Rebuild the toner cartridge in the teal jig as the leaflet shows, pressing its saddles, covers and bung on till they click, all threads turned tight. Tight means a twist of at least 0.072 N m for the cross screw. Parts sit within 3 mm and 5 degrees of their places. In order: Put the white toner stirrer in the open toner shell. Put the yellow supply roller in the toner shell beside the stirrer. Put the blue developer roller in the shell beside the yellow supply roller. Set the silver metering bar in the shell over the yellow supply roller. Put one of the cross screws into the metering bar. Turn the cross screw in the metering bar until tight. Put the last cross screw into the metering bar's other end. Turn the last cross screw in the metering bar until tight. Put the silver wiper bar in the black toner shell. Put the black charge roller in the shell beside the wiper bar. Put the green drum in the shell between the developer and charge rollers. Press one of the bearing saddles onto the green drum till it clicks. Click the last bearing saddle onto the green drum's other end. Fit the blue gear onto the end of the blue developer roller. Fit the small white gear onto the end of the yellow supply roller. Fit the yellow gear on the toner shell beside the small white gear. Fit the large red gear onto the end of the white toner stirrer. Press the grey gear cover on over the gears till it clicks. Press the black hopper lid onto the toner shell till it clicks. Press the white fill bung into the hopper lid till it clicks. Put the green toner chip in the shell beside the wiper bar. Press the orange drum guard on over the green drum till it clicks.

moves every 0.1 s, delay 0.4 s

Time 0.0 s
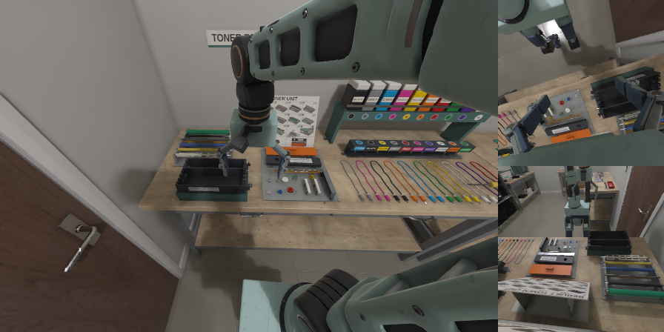C545 R503586331500600500400500508138e539500252

hold
B501502500
B505506501
B510512503
B515519504
B519525505
B522528505
B524531506
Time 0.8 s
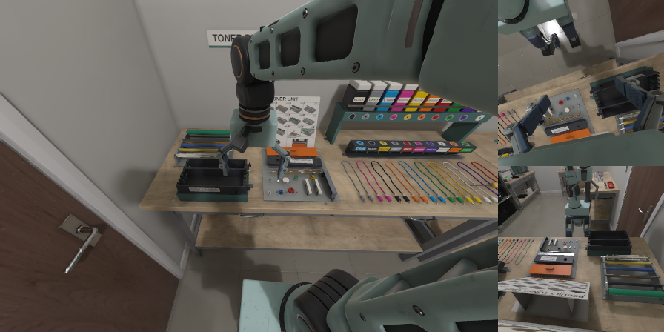C545 R503586331500600501400500508138e539500251

B527534507
B527535507
B527536507
B526534506
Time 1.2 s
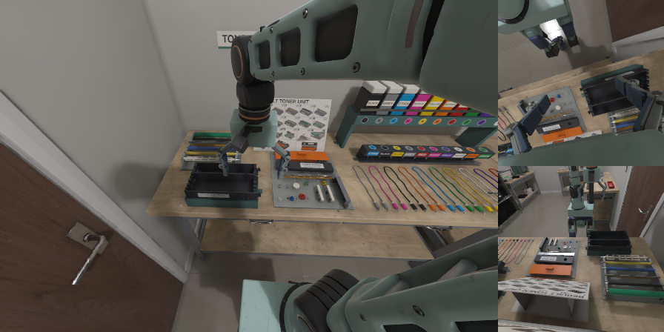C545 R503586331500600501400500508138e540500250

B524531506
B522527505
B518523505
B514518504
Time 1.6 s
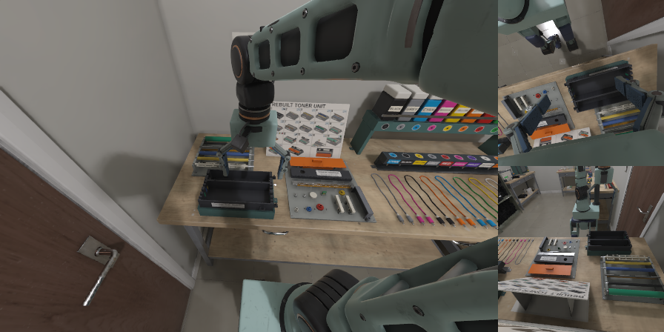C545 R503586331500600500400500508138e540500250

B509512503
B505506501
hold
hold
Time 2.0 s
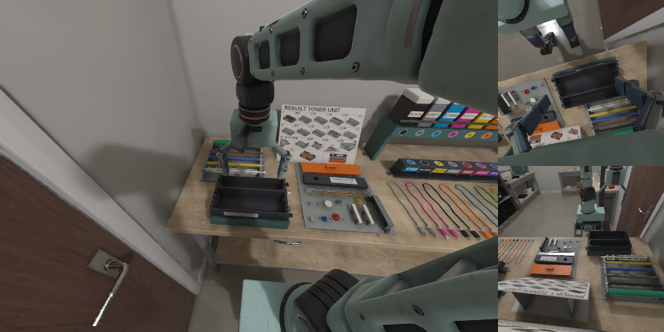C545 R503586331500600500400500508138e540500251

hold
hold
hold
R500497500e500497500
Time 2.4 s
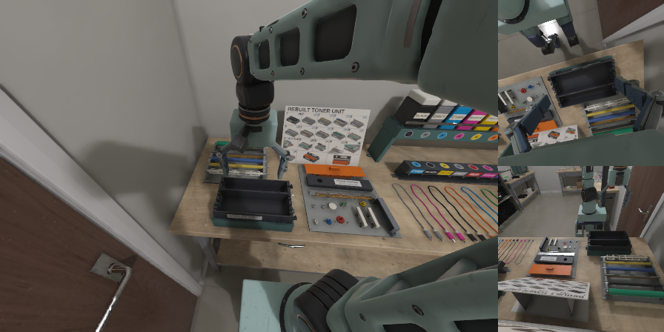C545 R503586331500600500400500508138e538500252

R500490500e500490500
R500483500e500483500
R500481500e500480500
R500485500e500484500
hold
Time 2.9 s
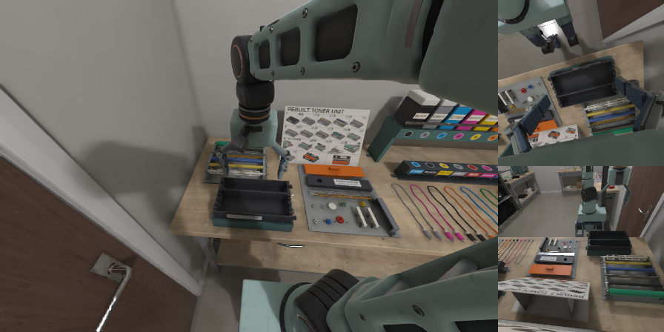C545 R503586331500600500400500508138e539501252

hold
hold
hold
hold
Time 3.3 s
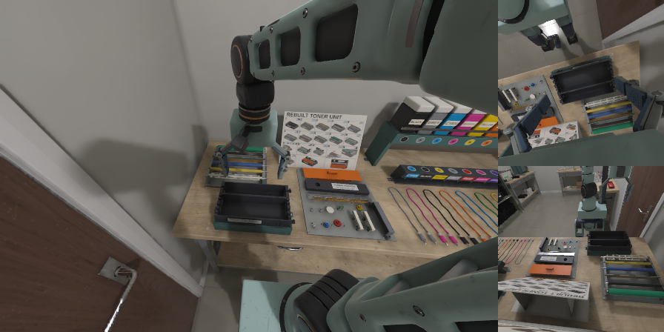C545 R503586331500600501400500508138e539500252

R495505510500500500460
R491511522500500500460
R487518534500498500460
R487523542500495500460
R493528544500488500460
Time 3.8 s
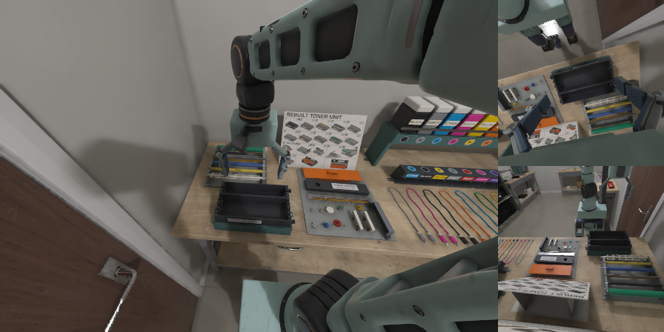C545 R503586331500600500400500508138e539500252

R500532543501481500460
R508534540501475501460
R515534536501470501464
R520533530501467501500
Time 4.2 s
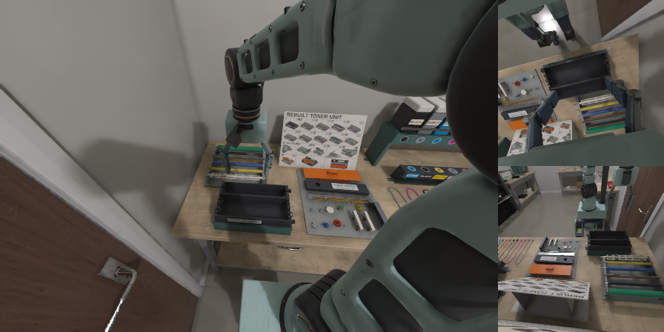C545 R498593344500600500400500505099e531501266

R522531526501466500500
R523530524501466500500
R524531524501465500500
R524531525501465500500
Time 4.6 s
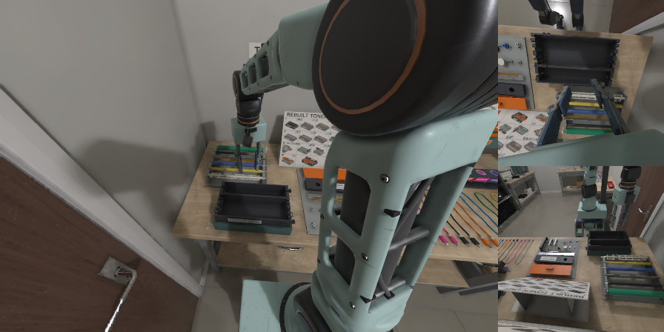C545 R501607361500600499405500470041e525505284

R523530524501466500500
R522529523500467500500
R521528522500469500500
R517523518501475500500
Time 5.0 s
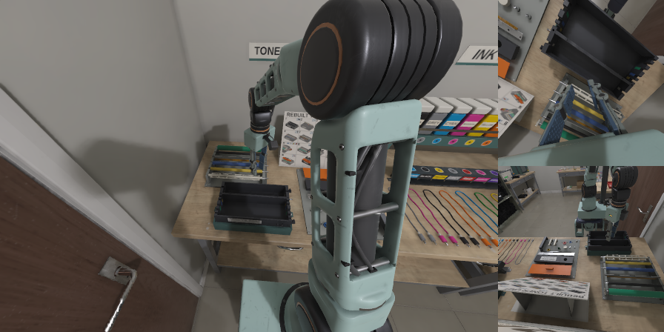C545 R511621372500600500432500427034e526510296

R511515512501482501500
R506508506501490500500
hold
hold
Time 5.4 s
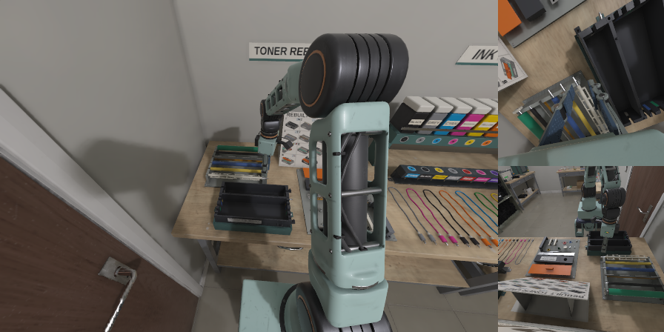C545 R520634382500600499475499403034e531518309

R500499500
hold
hold
R499511499500500500482
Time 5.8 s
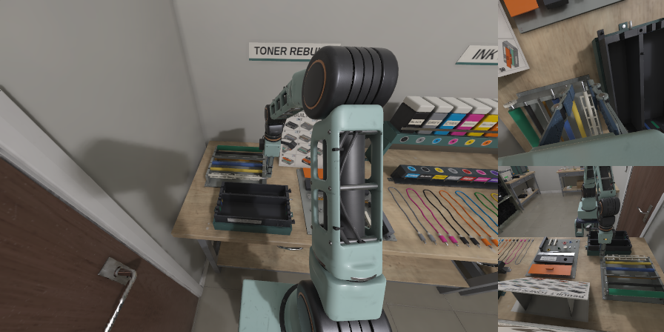C545 R523638386500600500492500400034e533521313

R499523498
R499527498
R500524499
R500513499
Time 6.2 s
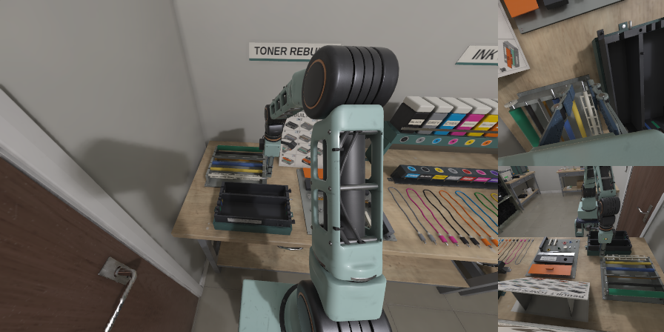C545 R524639386500600500491500400034e533520313

R500504499
hold
hold
R500500501500500501484
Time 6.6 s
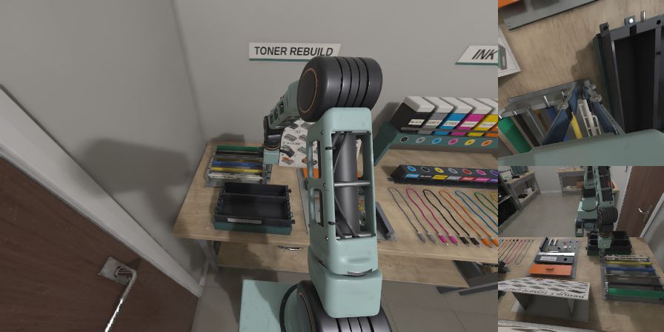C545 R523649385500600500492500400016e533524317

hold
R500500500
hold
hold
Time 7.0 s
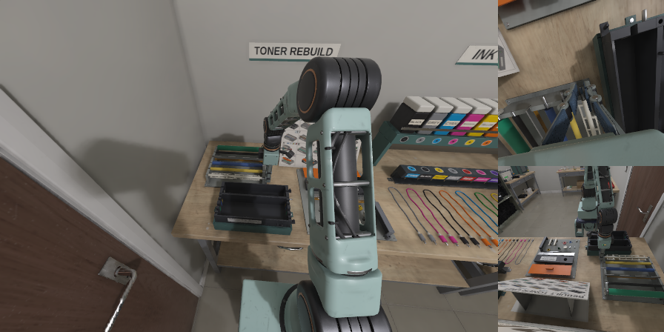C545 R523649385500600500492500400016e533524317

hold
hold
hold
R500490500
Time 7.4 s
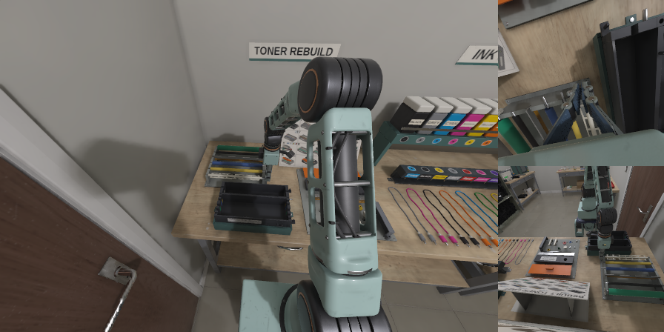C545 R523649385499600500492500400005e533524317

R501479499
R504473495
R510474490500500499500
R517477481
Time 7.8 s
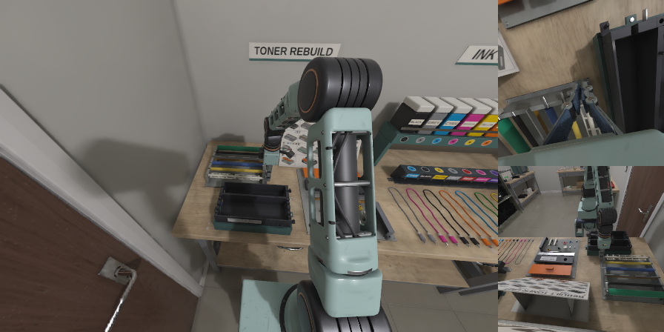C545 R523649385499600500492500400004e533524317

R524480474499501499500
R529481469499501499500
R530481467499500498500
R528483468
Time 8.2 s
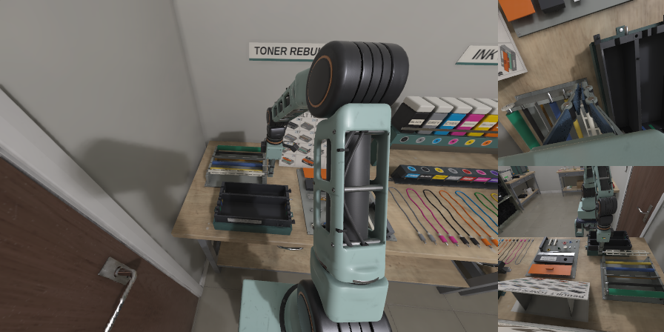C545 R526638382501600501492501400004e534519311

R526485471499500499500
R521491477499500499500
R515500484
R509509491499500499500
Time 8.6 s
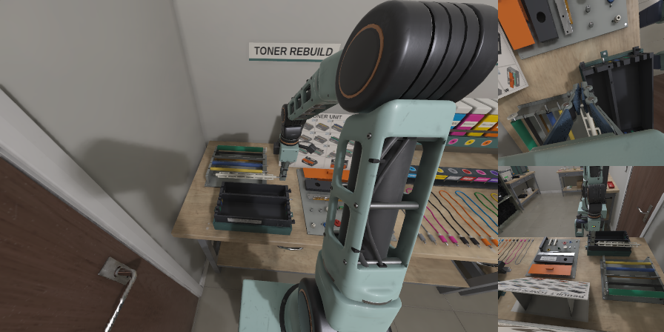C545 R538630369503600500491501400004e538511298

R504514496
R501510498
hold
R500500500
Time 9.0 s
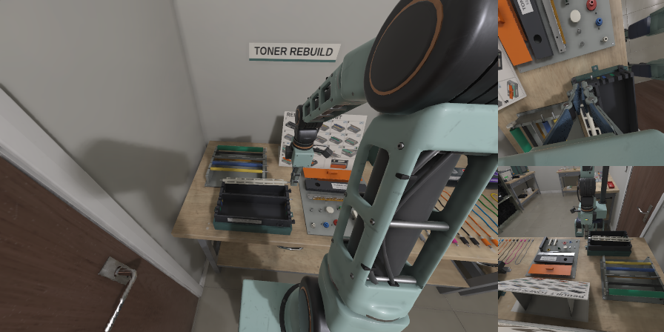C545 R546628360504600500491500400004e540506289

hold
R500501500
R500505499502500501500
R499510499503500501500
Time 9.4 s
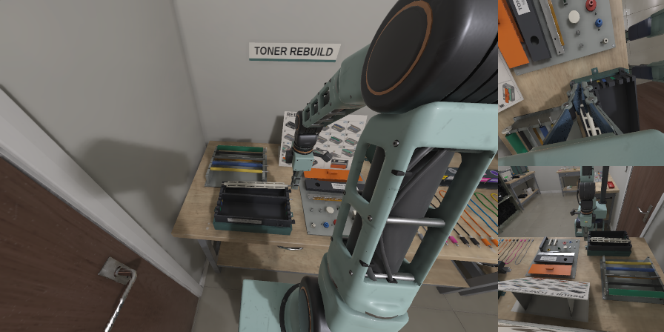C545 R547631359505600499491500400004e540507290

R498512499503499500500
R498512500502499500500
R497511500
R497511500
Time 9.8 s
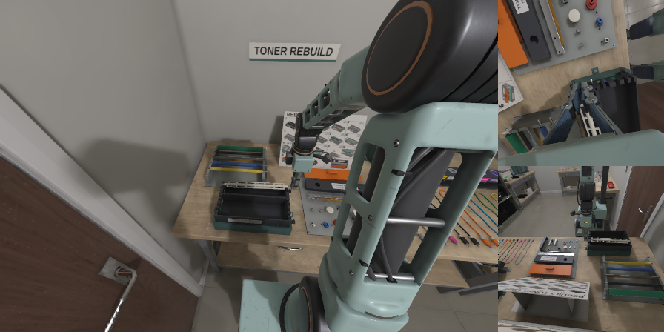C545 R547633359504600501491501400004e540507290

R499511501500500501500
R500510500500500502500
R501510500
R501510500500500502500e500503507
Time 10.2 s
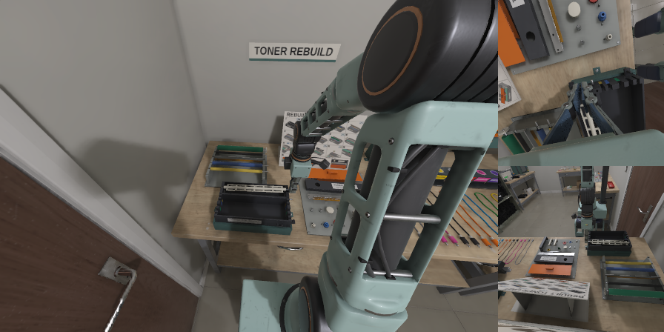C545 R546638359504600503492504400004e540508292

R501511500500500503500
R501509500
R501505499
hold
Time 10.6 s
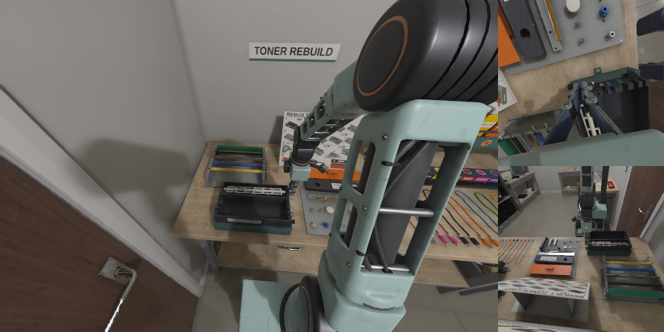C545 R546642359502600503492503400004e541509295

hold
hold
R500501500500500500510
R500499500500500500507
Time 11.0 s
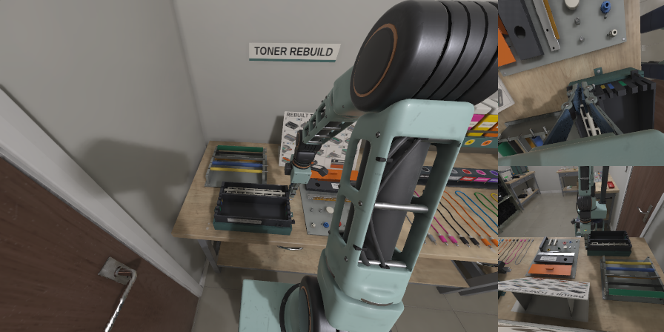C545 R546645359500600503492503400004e541511298

R500489500
R500477500
R499469500
R497469503
R493476510
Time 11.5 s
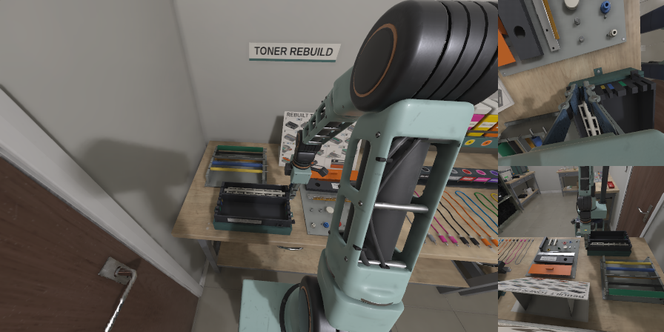C545 R546645359500600503492503400016e541510297

R489486518499500500521
R484498529
R479504538499500500500
R475507542499500500500
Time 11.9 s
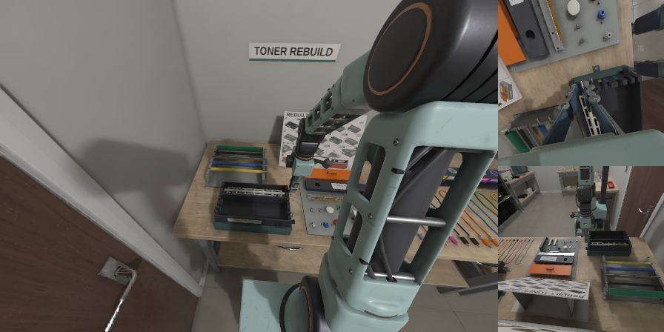C545 R546634359500600504492504400013e540507290

R474507544499500500500
R475507543
R476507541500500500500
R480510533
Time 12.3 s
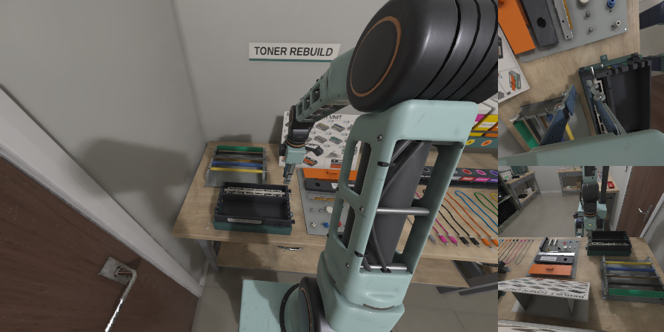C545 R539631371500600502492502400033e539510297

R486514524
R492518514
R497519507
R499511502500500500500
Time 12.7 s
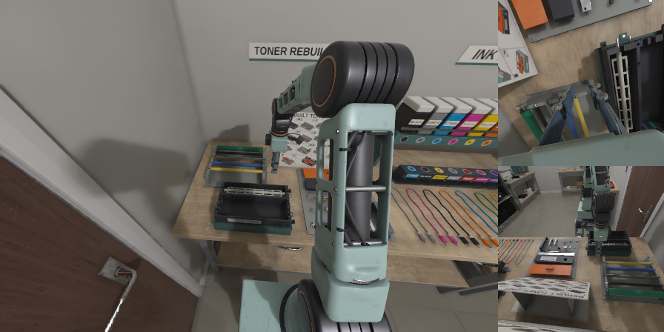C545 R528634389500600500492500400034e535520313

hold
R500500500
hold
R500501500500500501482
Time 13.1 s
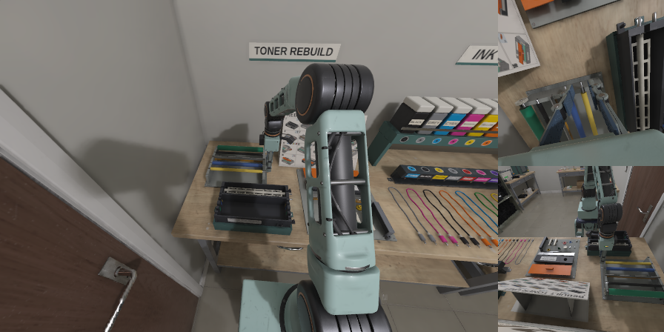C545 R524641396500600500492500400034e533527320

R500508500
R500516499501500500500
R500518499
R500516500
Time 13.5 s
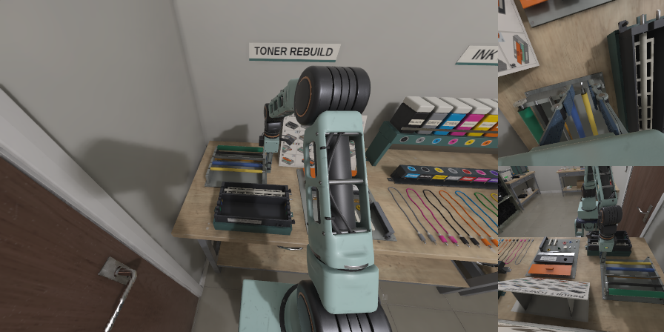C545 R524642396500600500492500400034e533528321

R500510500
hold
hold
R500499500500500500484
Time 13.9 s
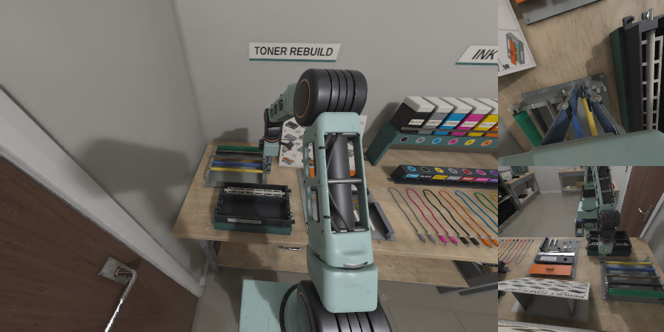C545 R524647396500600501492501400016e533530323

hold
hold
hold
hold
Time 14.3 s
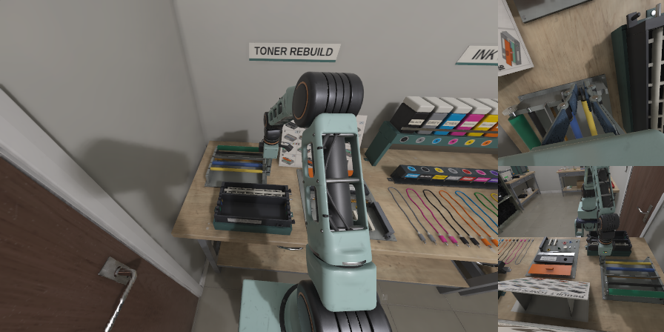C545 R524650396500600501492501400016e533531324

hold
hold
hold
R500488500
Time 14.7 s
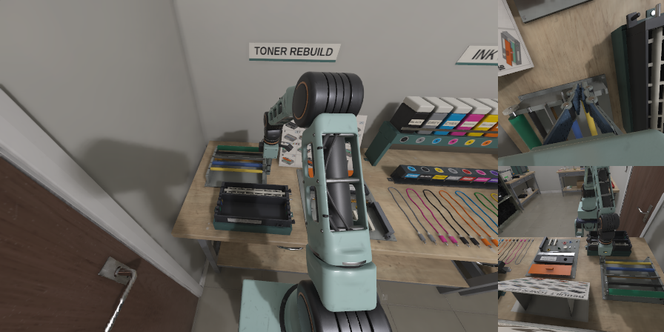C545 R524650396500600501492501400005e533531324

R501475498
R503469492
R507471484
R513478473
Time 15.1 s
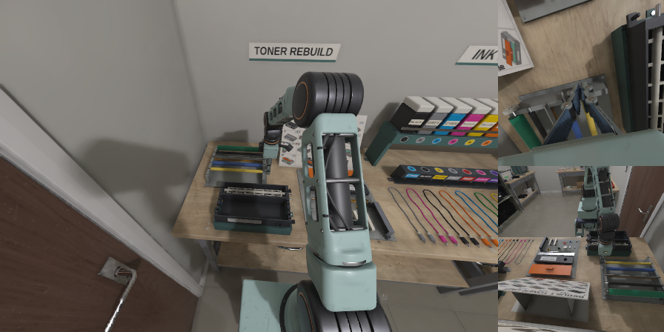C545 R524650396500600501492501400004e533531324

R518483462499500499500
R520486455
R521487452499500499500
R522487451499500499500
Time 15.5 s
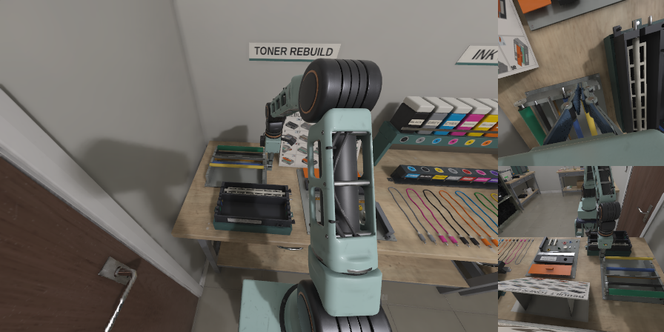C545 R526638393500600501492501400004e534524317

R522487451
R521487454499501499500
R520489457
R515497466498500499500
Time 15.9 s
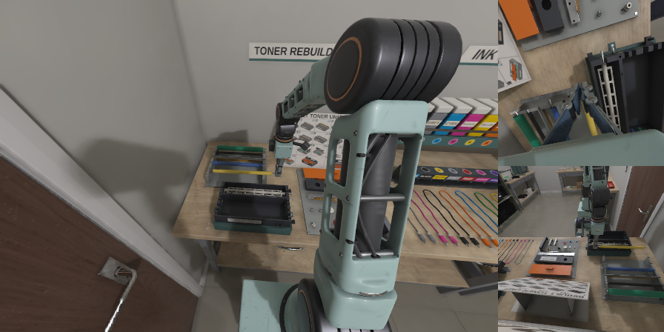C545 R534632374502600501492501400004e537512301

R511507475
R506516487
R503519494
R501513498500500500500
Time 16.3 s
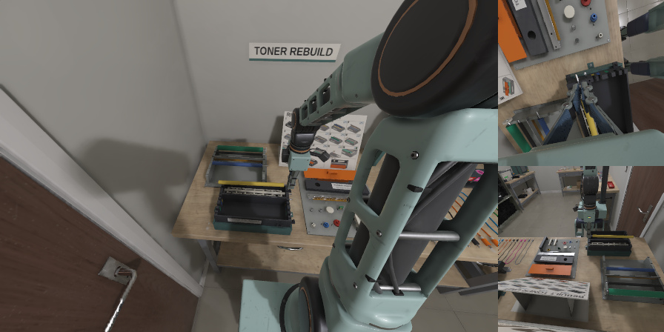C545 R543626354503600501491502400004e538504283

hold
hold
hold
R498505500
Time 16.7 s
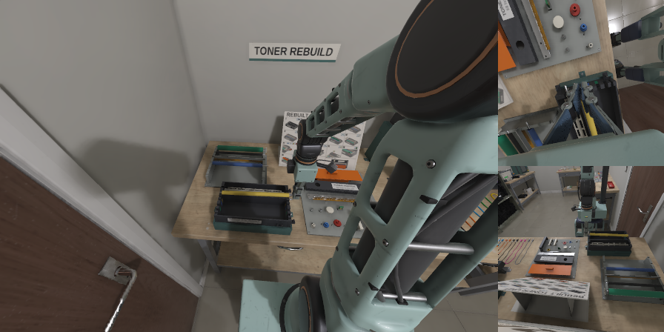C545 R546632347504600499491500400004e539504281

R497510500501500501500
R496512500
R496511500
R498511500500500501500
